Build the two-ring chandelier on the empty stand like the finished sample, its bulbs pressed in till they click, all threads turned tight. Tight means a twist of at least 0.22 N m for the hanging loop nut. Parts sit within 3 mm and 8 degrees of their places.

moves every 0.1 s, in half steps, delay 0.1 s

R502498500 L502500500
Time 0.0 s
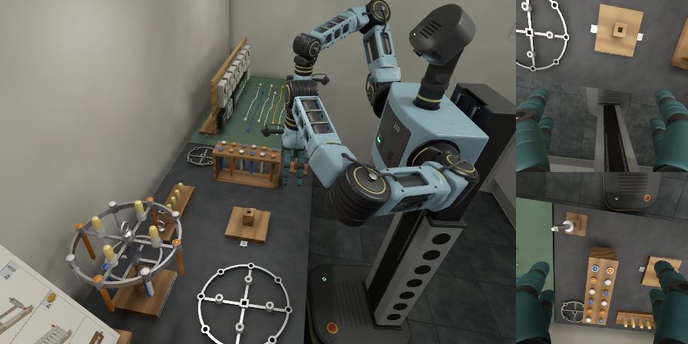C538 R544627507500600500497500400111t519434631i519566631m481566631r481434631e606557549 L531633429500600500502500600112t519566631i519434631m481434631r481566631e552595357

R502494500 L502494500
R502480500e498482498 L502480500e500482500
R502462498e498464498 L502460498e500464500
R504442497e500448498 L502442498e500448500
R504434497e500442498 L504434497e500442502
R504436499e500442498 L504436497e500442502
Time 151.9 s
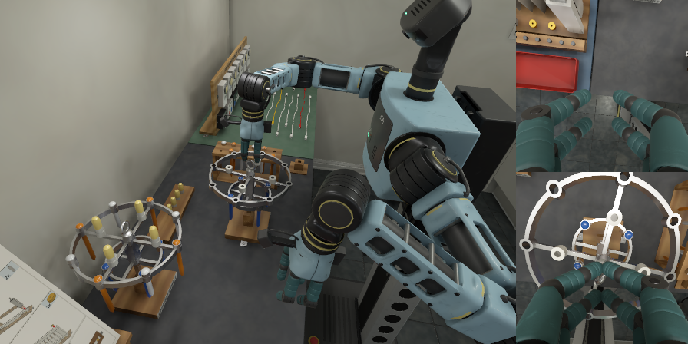C538 R503635442500600501497499600000t519494630i519507630m481506630r481493630e542593507 L522625328480598502507499600023t518519631i519481631m481481631r481520631e597605302

R503532504500428500500
R503532504498450500500
R503524504498506500500t500502500
R502514502500570500500
R502506502500620500500
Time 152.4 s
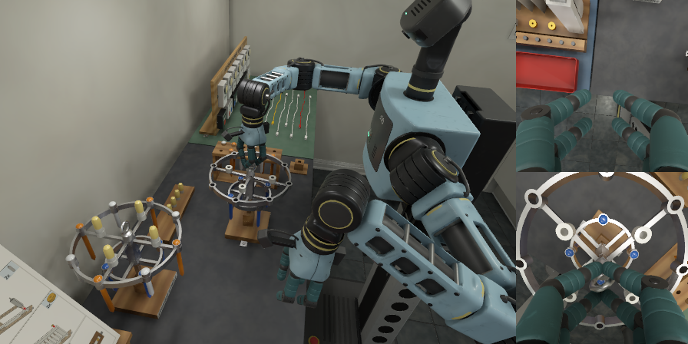C538 R503640442500600500451500587000t519494630i519507630m481506630r481493630e542595507 L522625328480598502507499600023t518519631i519481631m481481631r481520631e597605302

R502500502500644500500
R502500502500652500500
R502500502500654500500
R502500502500654500500r500502499
R502500502500654500500e499510496
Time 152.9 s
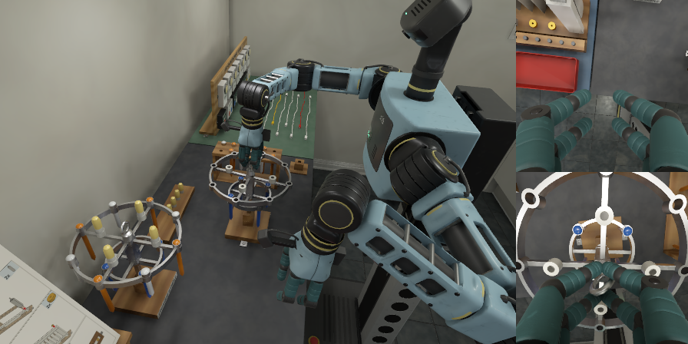C538 R503641442500600500537500593000t519494631i519507630m481506630r481493630e542596507 L522625328480598502507499600023t518519631i519481631m481481631r481520631e597605302

R502500502500656500500
R502500502500656500500
R502500502500656500500
R504500501500656500500
R504500501500656500500
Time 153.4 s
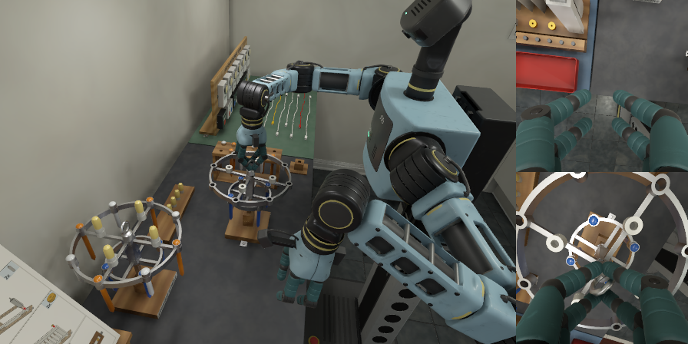C538 R503641442500600500599500515000t519494631i519507630m481506630r481493630e542598507 L522625328480598502507499600023t518519631i519481631m481481631r481520631e597605302

R502500502500654500500
R502500502500654500500
R502498502500648500500
R502498502500610500500
Rt500502499
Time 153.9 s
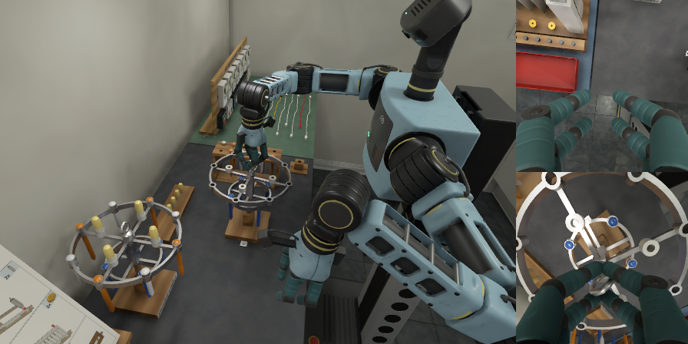C538 R503641442500600500564500423000t519494631i519507630m481506630r481492630e542599507 L522625328480598502507499600023t518519631i519481631m481481631r481520631e597605302

hold
hold
hold
R504500501500502500500
hold
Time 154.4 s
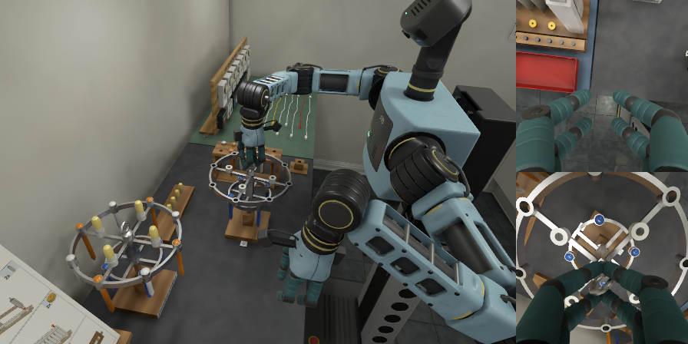C538 R503641442500600500540500408000t519494631i519507630m481506630r481492630e542599507 L522625328480598502507499600023t518519631i519481631m481481631r481520631e597605302

hold
hold
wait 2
R502476502500484500500e498480498
R502458502500462500500e498464500
R502456502500424500500
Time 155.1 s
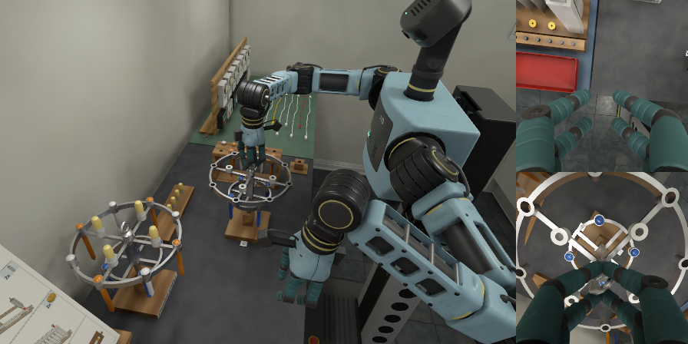C538 R503640442500600500543500409000t519494631i519507630m481506630r481492630e542599507 L522625328480598502507499600023t518519631i519481631m481481631r481520631e597605302

R502472502500390500500
R502488502500364500500r500503499
R502496502500352500500
R502498502500348500500
R502498502500346500500
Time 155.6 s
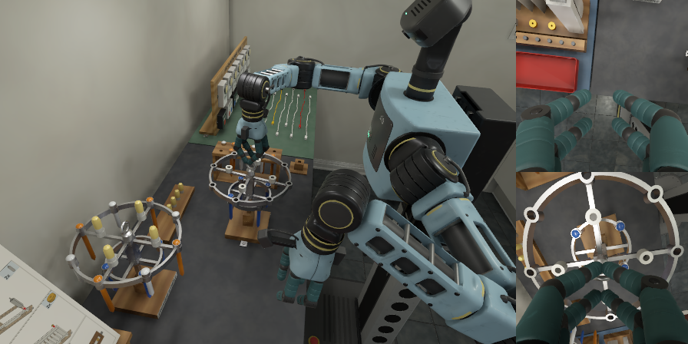C538 R503635442500600500594500465000t519494631i519507630m481506630r481492630e542594507 L522625328480598502507499600023t518519631i519481631m481481631r481520631e597605302

R502498502500346500500
R502498502500346500500
R502498502500346500500
R503500504500346500500
R503500504498346500500
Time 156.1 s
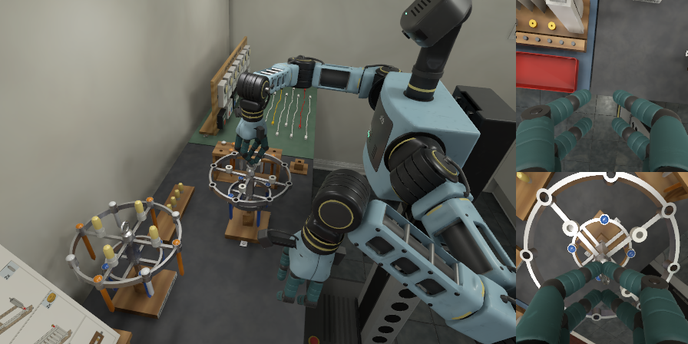C538 R503635442500600501578499563000t519494631i519507630m481506630r481492630e542593506 L522625328480598502507499600023t518519631i519481631m481481631r481520631e597605302

R505500503498346500500
R504498501498346500500
R502500502500352500500
R502512502500376500500
R502524502500404500500
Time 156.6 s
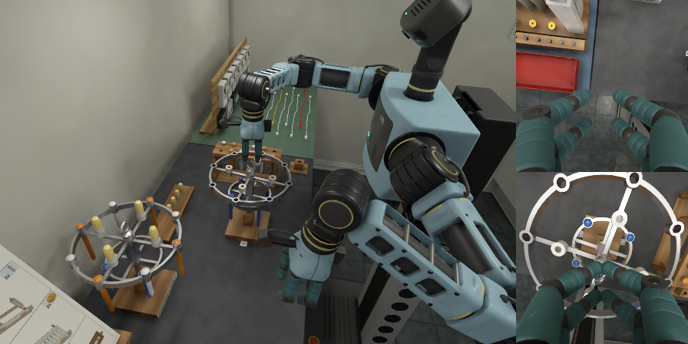C538 R503635442500600500488500599000t519494631i519507630m481506630r481492630e542593507 L522625328480598502507499600023t518519631i519481631m481481631r481520631e597605302

R502532502500428500500
R502532502498450500500
R502524502500508500500
R502514502500570502500
R502504502500620502500
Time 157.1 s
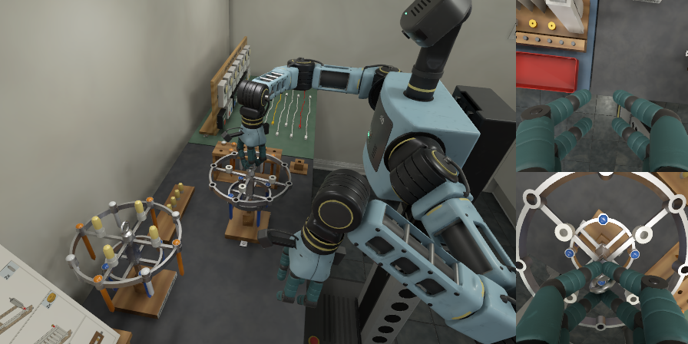C538 R503641442500600500455500589000t519494631i519507630m481506630r481492630e542595507 L522625328480598502507499600023t518519631i519481631m481481631r481520631e597605302

R502500502500642502500
R502500502500650500500r500503499
R502500502500654500500
R502500502500656500500
R502500502500656500500
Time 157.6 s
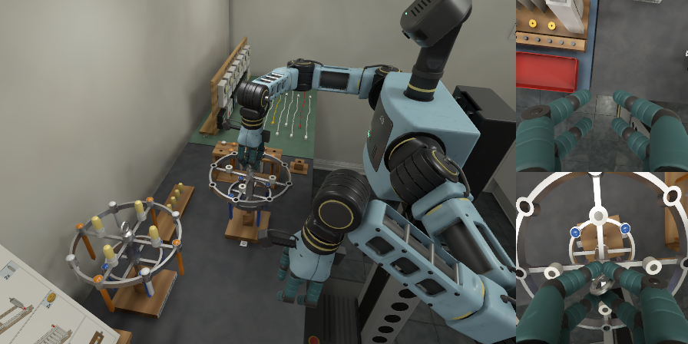C538 R503641442500600500546500589000t519494631i519507630m481506630r481493630e542596507 L522625328480598502507499600023t518519631i519481631m481481631r481520631e597605302

R502500502500656500500
R504500501500656500500
R504500501500654500500
R502500502500654500500e499512496
R502500502500654500500i500498499
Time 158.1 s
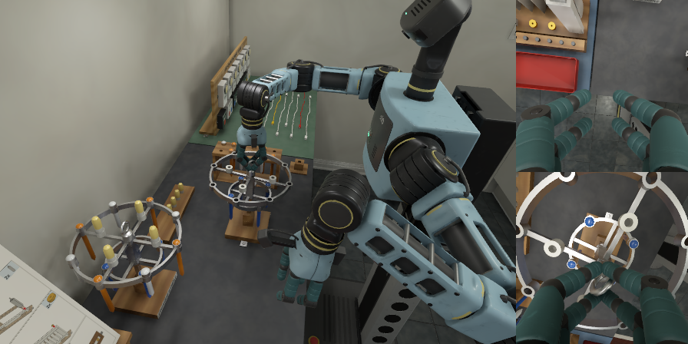C538 R503641442500600500600500505000t519494631i519507630m481506630r481493630e542597507 L522625328480598502507499600023t518519631i519481631m481481631r481520631e597605302

R502500502500656500500
R502500502500656500500
R502500502500648500500
R502500502500610500500
Rt500501499
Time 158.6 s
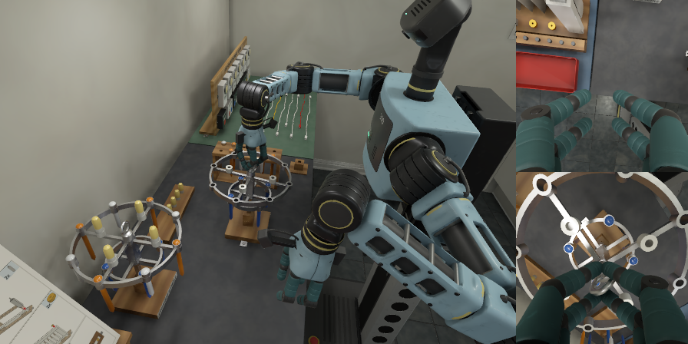C538 R503641442500600500556500417000t519494631i519507630m481506630r481493630e542599507 L522625328480598502507499600023t518519631i519481631m481481631r481520631e597605302

R502498502500528500500
hold
Rt500502499
hold
R504496501500496500500
R504476501500484500500
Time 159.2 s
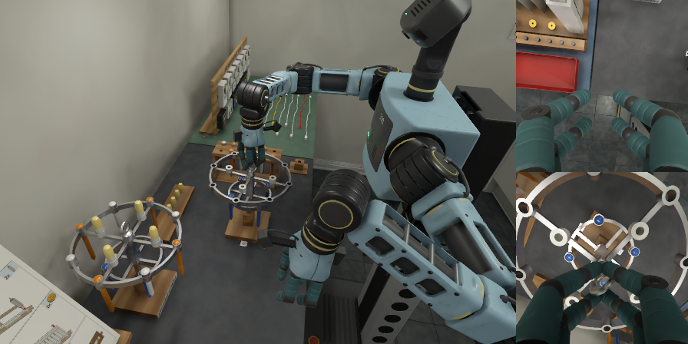C538 R503641442500600500539500408000t519494630i519507630m481506630r481493630e542599507 L522625328480598502507499600023t518519631i519481631m481481631r481520631e597605302

R504458501500462500500e498470498
R502458502500426500500e498458500
R502472502500390500500
R503488504500366500500
R503496504500352500500i500497499
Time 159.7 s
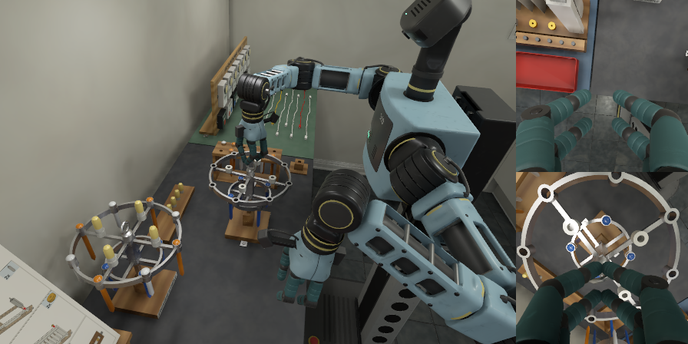C538 R503636442500600500566500425000t519494630i519507630m481506630r481492630e542594507 L522625328480598502507499600023t518519631i519481631m481481631r481520631e597605302

R502500502500348500500
R502500502500346500500
R502498502500346500500
R502498502498346500500
R502498502498346500500
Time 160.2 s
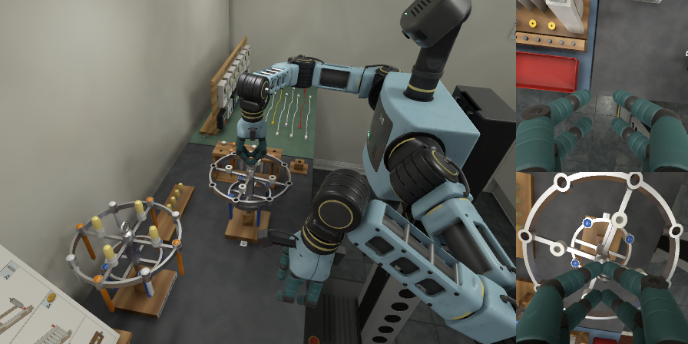C538 R503636442501600501599499516000t519494630i519507630m481506630r481492630e542593507 L522625328480598502507499600023t518519631i519481631m481481631r481520631e597605302

R502498502498346500500
R502498502500346502500
R502498502500346502500
R502500502500346500500
R504502501500352500500t500503500
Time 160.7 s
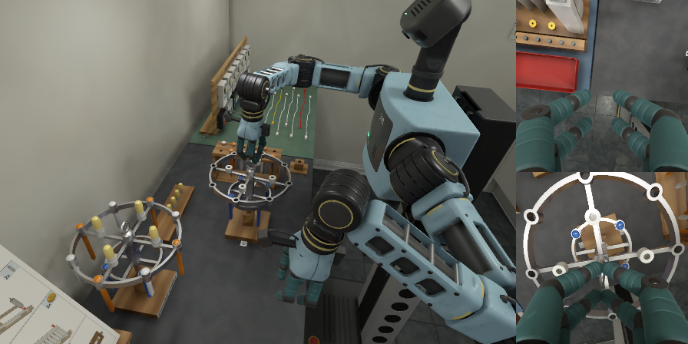C538 R503635442500600501537500593000t519494630i519507630m481506630r481492630e542592507 L522625328480598502507499600023t518519631i519481631m481481631r481520631e597605302

R502512502500376500500
R502524502498404500500
R503532504498428500500t500502499
R503534504500450500500
R504524501500508500500
